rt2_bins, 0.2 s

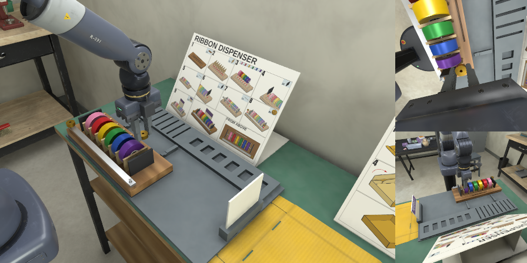R 465 12 129, 1 0 -100, 100 5 1, 25. Base. Camera 121 -549 637, 55 56 -61, 72 -70 1

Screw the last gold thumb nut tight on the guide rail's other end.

0 109 115 129 128 129 207 216 128 128 128
